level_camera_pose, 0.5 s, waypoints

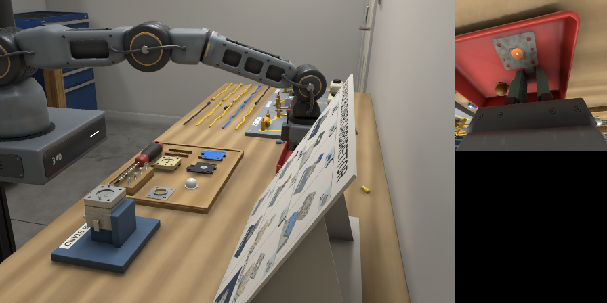R 173 384 919, 0 100 0, -25 0 -97, 20. Base. Camera 1221, 0 36 93, 100 -1 0
R543596480500600500475500403020 B500500500

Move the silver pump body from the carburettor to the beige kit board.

R543592480500600500475500403061
